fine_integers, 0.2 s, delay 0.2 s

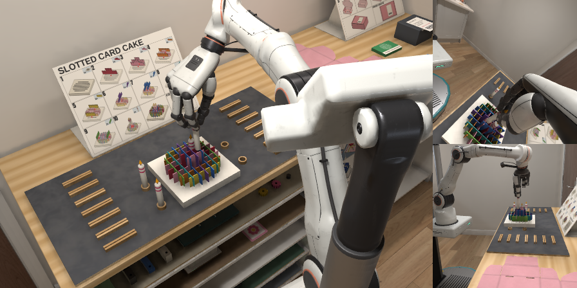R 601 38 208, 0 8 -100, -27 96 7, 5, tips 22 50 176, 34 74 177, 9 79 178, -14 59 80, -31 59 73. Base. Camera -227 401 914, 67 -34 -66, -49 -87 -4
60128,3843,20822,-4300,30984,1169,518,2175,5031,17644,3368,7418,17742,876,7940,17778,-1371,5866,8045,-3082,5870,7305,0,0,0

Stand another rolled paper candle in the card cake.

60097,3735,20072,-4270,30947,1202,0,2264,6137,17340,3250,6982,17584,815,7275,17502,-1473,6061,7971,-3077,5963,7226,-1,-4,1
